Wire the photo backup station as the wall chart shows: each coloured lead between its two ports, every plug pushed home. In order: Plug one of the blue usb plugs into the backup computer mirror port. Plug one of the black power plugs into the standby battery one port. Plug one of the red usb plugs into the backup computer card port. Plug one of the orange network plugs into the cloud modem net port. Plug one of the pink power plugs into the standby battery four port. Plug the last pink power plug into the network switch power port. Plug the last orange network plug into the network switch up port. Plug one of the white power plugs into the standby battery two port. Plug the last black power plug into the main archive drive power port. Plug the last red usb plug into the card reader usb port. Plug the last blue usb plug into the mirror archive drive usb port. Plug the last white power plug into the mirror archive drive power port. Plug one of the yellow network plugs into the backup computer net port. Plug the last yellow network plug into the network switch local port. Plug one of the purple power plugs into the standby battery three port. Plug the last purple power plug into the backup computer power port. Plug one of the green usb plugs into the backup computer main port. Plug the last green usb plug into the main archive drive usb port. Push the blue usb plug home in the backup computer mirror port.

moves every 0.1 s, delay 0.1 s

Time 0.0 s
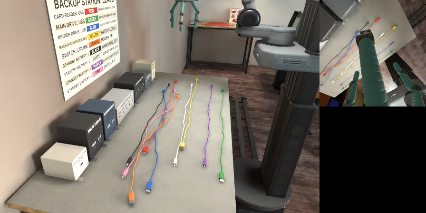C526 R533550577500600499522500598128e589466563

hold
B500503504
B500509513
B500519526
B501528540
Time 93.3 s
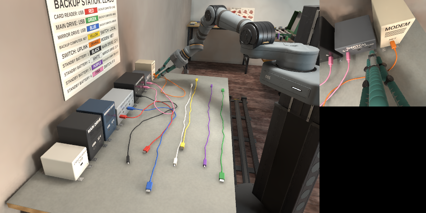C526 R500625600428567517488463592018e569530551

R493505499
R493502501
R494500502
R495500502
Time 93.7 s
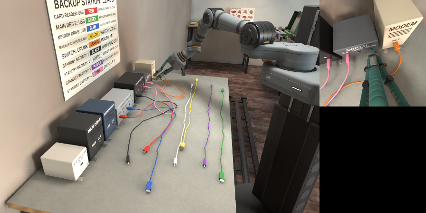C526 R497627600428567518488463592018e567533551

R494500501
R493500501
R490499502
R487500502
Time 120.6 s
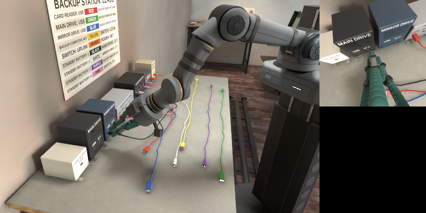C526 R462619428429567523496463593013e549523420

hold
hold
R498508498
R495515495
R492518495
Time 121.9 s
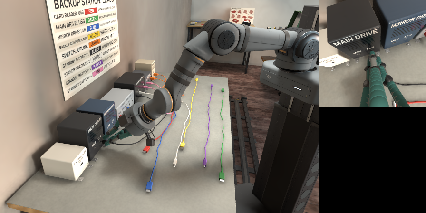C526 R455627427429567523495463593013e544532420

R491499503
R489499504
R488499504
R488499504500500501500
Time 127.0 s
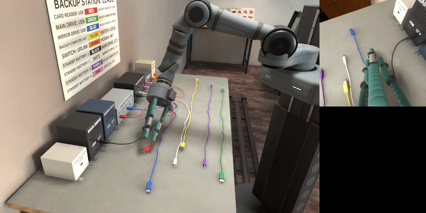C526 R492623429474567430407463499030e536521473

hold
R500510502500503500500
R499519503500506500500
R499521503500505500500
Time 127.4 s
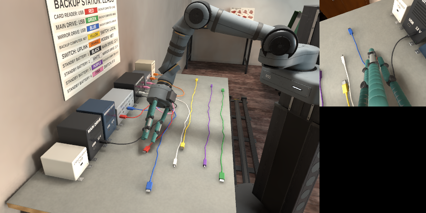C526 R492626429472567431407463502030e536523473

R499518502501503500500
R499513501501502500500
R500509500
hold
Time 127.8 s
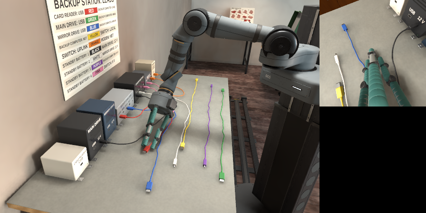C526 R491633430469567432407462506030e535529473

hold
hold
R500503501500500500490
R500503501500500500490
R499503500500500499490
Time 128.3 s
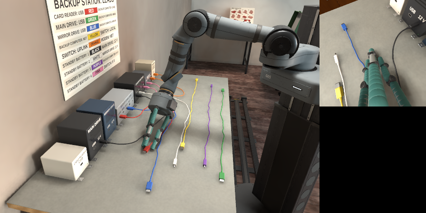C526 R492634430469566432408462506029e535530473

R498503501501500500474
hold
R499502500500501500500
hold
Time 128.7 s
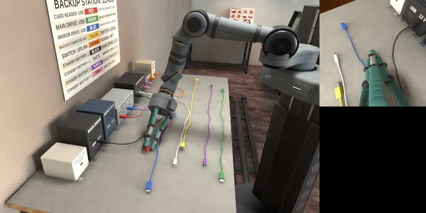C526 R492634430469567432407463506021e535530473

hold
hold
hold
R498488499e505489496
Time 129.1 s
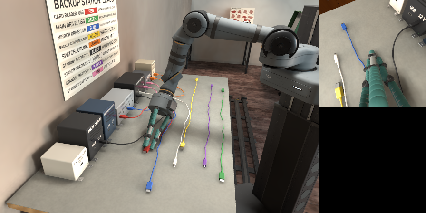C526 R492634430469567432407463506020e535530473

R497475497500502500500e510478492
R496471493499506501500
R493474489497511502500
R489478486496514503500
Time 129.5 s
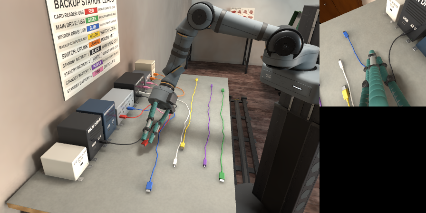C526 R490624428463566434408462513020e539523470

R487480484495516503500
R487483483495517503500
R487486483496518503500
R486491483497519503500
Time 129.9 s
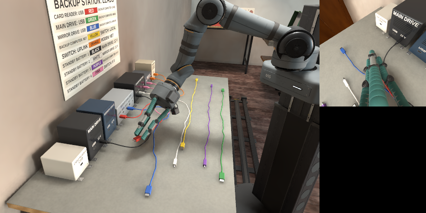C526 R484616422445560441416460537020e545518461

R486496483498519503500
R487499484499519503500
R487500484499519502500
R487500484500519501500
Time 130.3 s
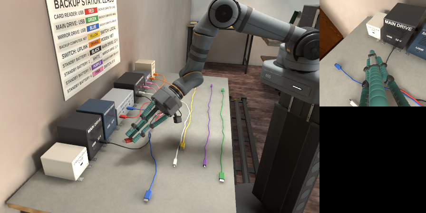C526 R479614415429556457431459560020e551518446

R487500484501519500500
R487500484501519499500
R488500484501519499500
R488500484501519498500
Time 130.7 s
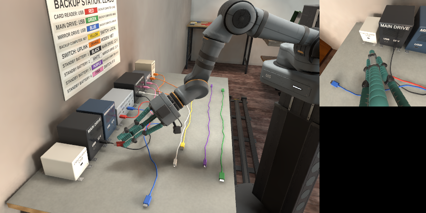C526 R473614408420556478450459576020e557520430

R488500483501519498500
R488499483501519497500
R489498482500518496500
R489498483500517495500
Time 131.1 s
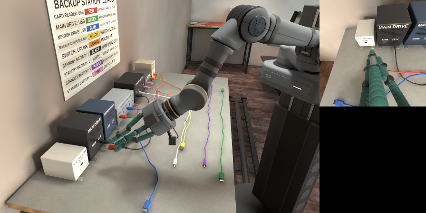C526 R468614402420560501471460587020e560522414

R488499484499515495500
R484502487499512495500
R479505492499509496500
R478509498499506497500
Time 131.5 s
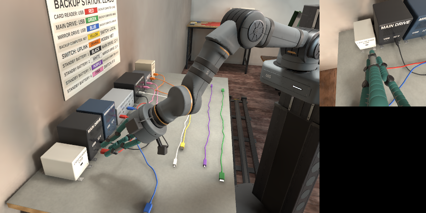C526 R462614396426565517487462591020e554524405

R481509501
R487506501
R494502500
R498500500
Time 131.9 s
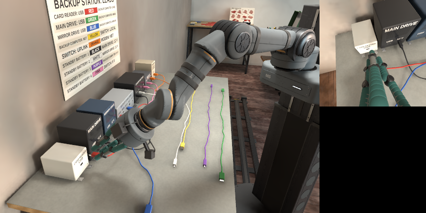C526 R455618397428567519490462592020e548531406

R499500500
hold
hold
hold
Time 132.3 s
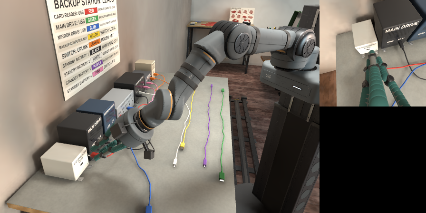C526 R455618396428567519490463592020e547531406

hold
R498508497500501500500
R495516495
R492519495500501500500
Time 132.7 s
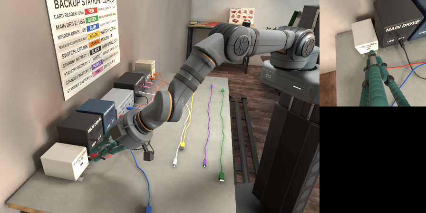C526 R454620396428567520490463592020e547533406

R491517495
R492511497
R492505499
R493502500
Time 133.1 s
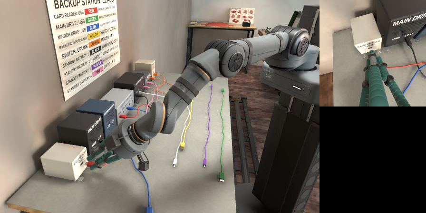C526 R451626395429567521491462592020e545544406

R494501500
R493500501
R493500501
R492500502
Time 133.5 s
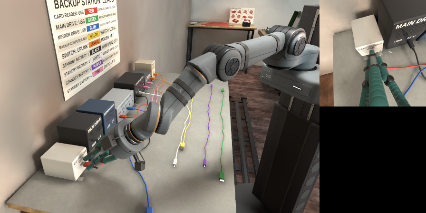C526 R448626395429567520491463592020e544547408

R491499502
R489499503
R488499503
R488500503
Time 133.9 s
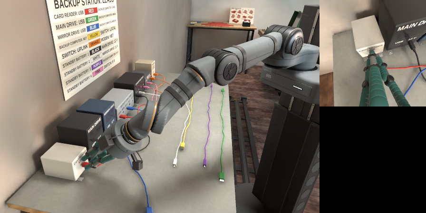C526 R447626395430568520490463592020e543551409

R489500503
R491500503
hold
R493500503
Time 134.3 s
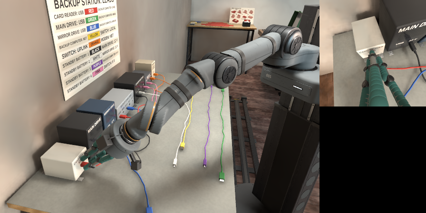C526 R446626395429568520490462592020e543554410

R497500502499500502500
R502500501
hold
R502499501
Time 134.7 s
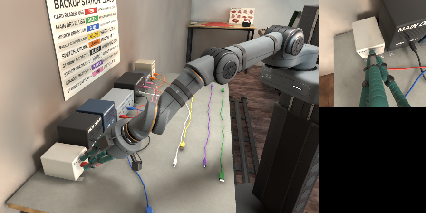C526 R446627395428566519491463592020e543550409

R502499501
hold
R502499501500501499510
R502499501500501499508
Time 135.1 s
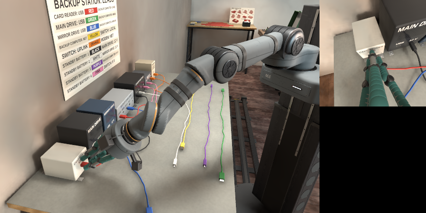C526 R446626395428567519491463593020e543549409

hold
hold
hold
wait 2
R509490497501499500503
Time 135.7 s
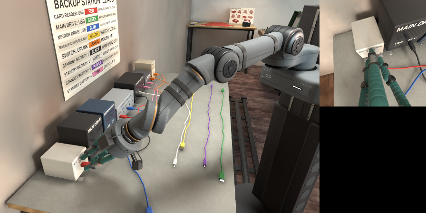C526 R446626395429567520491463593028e543549409

R519480495
R526476492500498501500
R524479493500495501500
R519486492500490502500
